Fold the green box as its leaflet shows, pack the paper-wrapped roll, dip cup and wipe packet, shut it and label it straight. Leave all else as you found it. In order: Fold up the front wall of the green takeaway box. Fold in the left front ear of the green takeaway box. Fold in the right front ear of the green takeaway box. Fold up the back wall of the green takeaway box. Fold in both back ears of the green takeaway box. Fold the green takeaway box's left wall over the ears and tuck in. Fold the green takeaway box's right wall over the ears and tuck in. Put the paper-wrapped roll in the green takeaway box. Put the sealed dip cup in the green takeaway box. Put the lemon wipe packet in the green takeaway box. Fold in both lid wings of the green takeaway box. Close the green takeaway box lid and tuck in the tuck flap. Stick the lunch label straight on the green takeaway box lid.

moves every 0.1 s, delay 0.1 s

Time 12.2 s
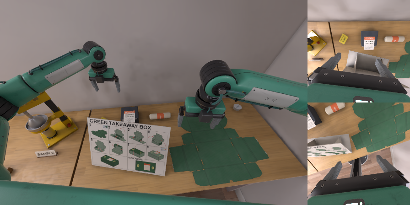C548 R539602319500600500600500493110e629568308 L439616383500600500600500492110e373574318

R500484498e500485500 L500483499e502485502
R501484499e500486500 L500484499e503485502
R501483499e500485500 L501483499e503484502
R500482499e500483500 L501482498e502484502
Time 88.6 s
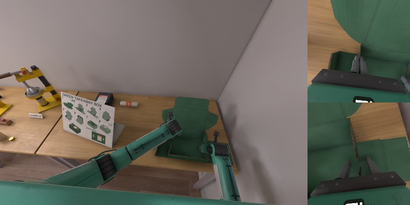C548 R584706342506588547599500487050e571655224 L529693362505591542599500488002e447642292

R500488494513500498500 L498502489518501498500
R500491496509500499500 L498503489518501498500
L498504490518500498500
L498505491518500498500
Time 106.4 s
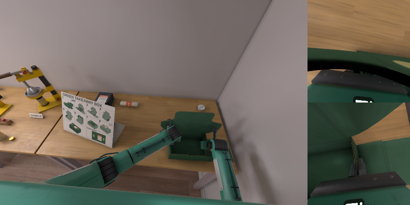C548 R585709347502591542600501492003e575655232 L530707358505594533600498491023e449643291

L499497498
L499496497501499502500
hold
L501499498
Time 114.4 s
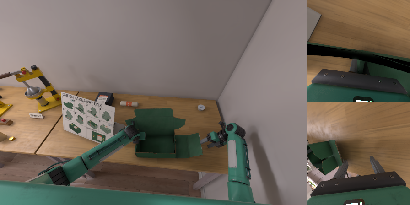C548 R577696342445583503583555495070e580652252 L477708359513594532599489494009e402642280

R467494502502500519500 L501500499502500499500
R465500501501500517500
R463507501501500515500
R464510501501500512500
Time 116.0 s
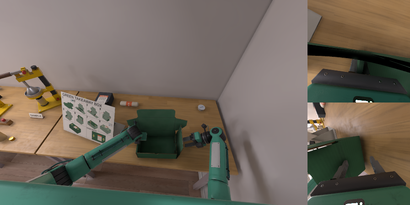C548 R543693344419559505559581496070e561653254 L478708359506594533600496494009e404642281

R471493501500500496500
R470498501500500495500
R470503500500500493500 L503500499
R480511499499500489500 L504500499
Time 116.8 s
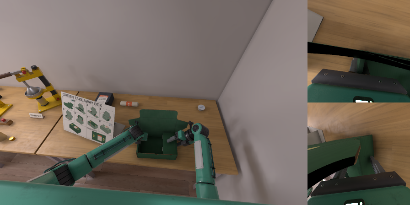C548 R528697346440580504580560495070e552653251 L478708359502595532600500493009e406642282

R501514499499500482500e496499502
R504510498499501482500
R506507498499500483500
R508506500500500483500
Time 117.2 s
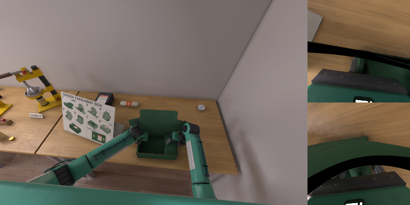C548 R529702345463593503593537494070e551653251 L478708359502595532600500493009e406642282

R509504502501500483500
R509503505505501483500
R509503509508501484500
R509503511510501487500
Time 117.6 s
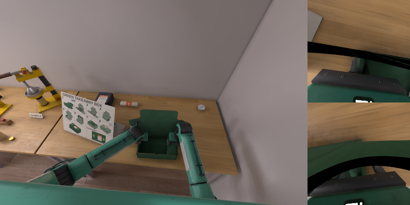C548 R532704347488599507599513494070e552653251 L478708359502594533600500493009e406642282

R509503513512501489500
R507503515515501493500
R505503516515500497500
R503504512512500499500
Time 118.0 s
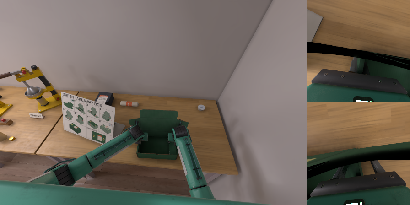C548 R535706353501597525600500494070e554654248 L478708359502594533600500494009e406642282

R503504506507500499500
R502503502
R501501500501500500500
hold
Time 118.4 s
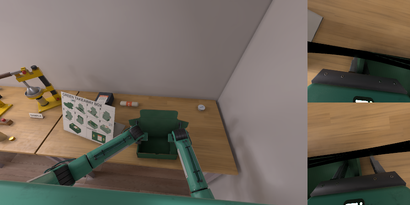C548 R536707356502594534600500494070e555654246 L478708359502595533600500494009e406642282

hold
R501500499500500500460
R501500499500500500460
R501499499500500500460
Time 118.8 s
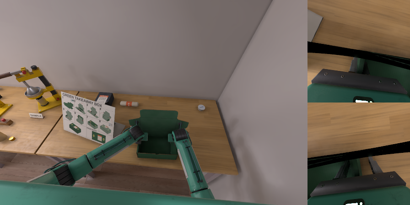C548 R535707356501594534600501494051e555654246 L479708359503594533600499494009e406642282

R504500499500501499460
R506500499500501498490
R504501499500500498490
R503501499500500498491
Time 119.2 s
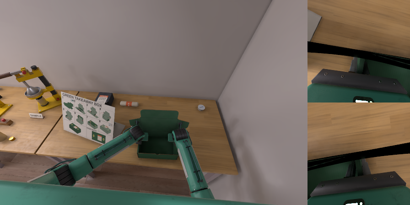C548 R535707356500594534600502494019e554654246 L479708359503594533600499494009e407643282

R503501499500500498481
hold
R501501499501500498500
hold
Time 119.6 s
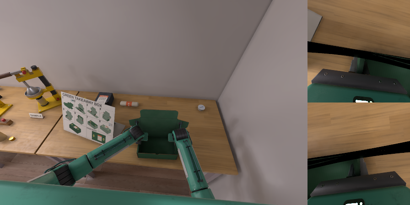C548 R535707356501594534600501494009e555654246 L479708359503595532600499494009e407642282

hold
hold
R500506498501500499506 L498504500502500501506
R500511498 L497508499
R500515497 L497512498
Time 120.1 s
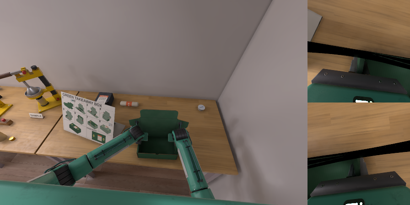C548 R535707357502594534600501494010e555654247 L479708359503595532600499494009e407642282

R500518497 L497516497
R500518497500500499506 L497517497
hold
hold
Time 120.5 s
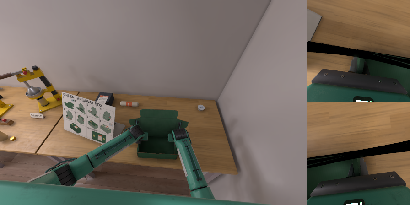C547 R535708358502595532600500494010e554654250 L479709361503595532600499494010e407643284

hold
hold
R500516498502500499514 L496517498503499501515
hold
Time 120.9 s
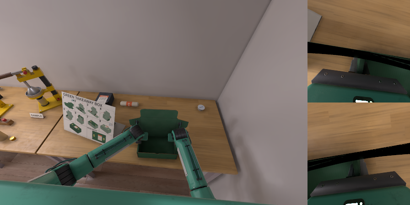C547 R535708358501595532600500494010e554654250 L479709361503595532600499494009e407643284

R500515499503500499500 L497516498
R500515499 L497516498
L497516498504500500500
hold
hold
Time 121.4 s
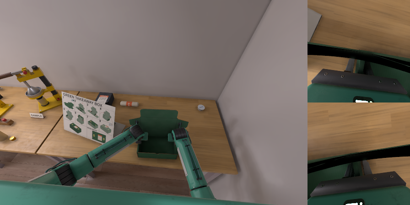C547 R535708358501595531600500494024e554654250 L478709360503595531600499494024e407643284

hold
R500511499 L497512498
R500505499 L497504498
R500498499 L497496498
R500491499 L497489499
R500489499 L498487498
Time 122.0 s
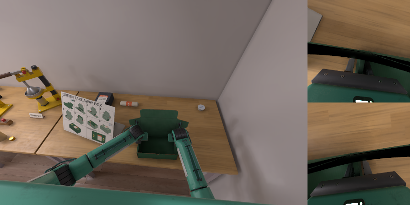C548 R535707356502595531600500494024e554654247 L478708359502595531600500495024e406643282

R500492498
hold
hold
hold
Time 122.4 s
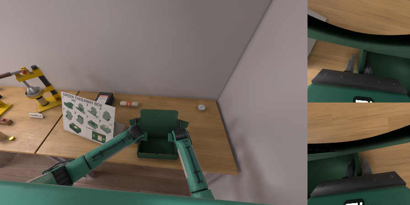C548 R536704356502594534600500494024e555654246 L478705358502594534600500494024e405642281

hold
hold
R501500499
hold
R501501499
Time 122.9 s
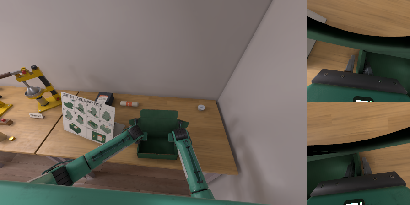C548 R536705356502594534600500494024e555654245 L478705358502594534600500494024e405642281

hold
hold
R500495498500500500540 L500495498500500500540
R500489495500500500540 L500489496500500500540
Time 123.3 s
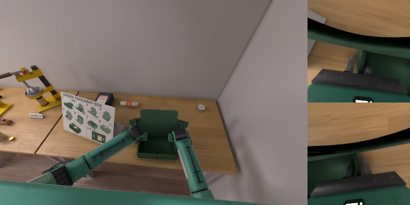C548 R536705356502594534600500494024e555654245 L478705358502594534600500494024e405642280

R500480492500500500540 L500480492500500500540
R500471489500500500531 L500471488500500500522e491496502
R502463487 L500461487500501500500e488494504
R507460487 L501455487500503501500e489493505
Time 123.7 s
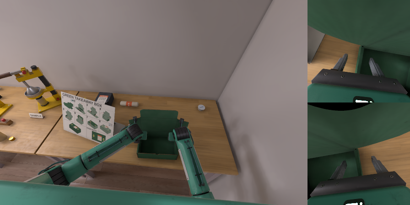C548 R536695352502594534600500494079e554655243 L477694355502594534600500494069e402641280

R516461492500499500500 L502453489500507501500e491491509
R526464497 L504452492499510501500e491489514
R536470502 L506453496498514501500
R542474506 L507453499498516501500
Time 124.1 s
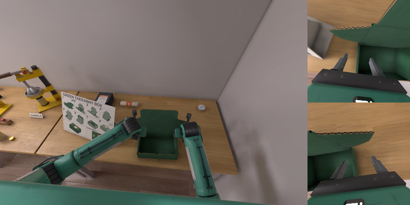C548 R544678350502594534600500495079e558655243 L479674351506594533598501482069e397637284

R545475508 L507454500499517501500
R546475508500499500500 L506453499499518502500
R546475507 L506455499499517502500
R546475507 L506457499499516501500
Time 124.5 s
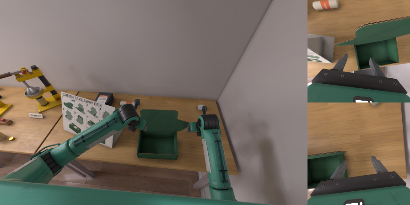C548 R564668353501594534600500496079e567654248 L481654351511595529590502457069e395631293

R546475507 L505464499499514501500
R546475508 L503472499499511501500
R545475508501499500500 L502484499499506500500
R544476507 L501492499
